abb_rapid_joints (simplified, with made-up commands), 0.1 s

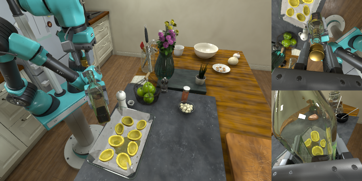R joints -32 33 130 -113 86 -32, 583 -56 215, 82 -55 -14, -56 -83 -1, 62. L joints -43 39 51 -15 103 163, 578 -54 426, 0 0 -100, -85 -53 0, 32. Camera 1002 -302 674, -47 58 -66, 80 60 -5
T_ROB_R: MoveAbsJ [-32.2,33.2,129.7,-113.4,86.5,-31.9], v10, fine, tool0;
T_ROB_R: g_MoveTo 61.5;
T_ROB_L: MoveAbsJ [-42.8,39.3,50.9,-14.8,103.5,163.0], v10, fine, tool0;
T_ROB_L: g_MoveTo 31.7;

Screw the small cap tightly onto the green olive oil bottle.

T_ROB_R: MoveAbsJ [-32.2,33.2,129.7,-113.3,86.5,-31.9], v10, fine, tool0;
T_ROB_R: g_MoveTo 51.6;
T_ROB_L: MoveAbsJ [-42.5,37.7,56.0,-14.7,100.0,163.5], v300, fine, tool0;
T_ROB_L: g_MoveTo 0.0;
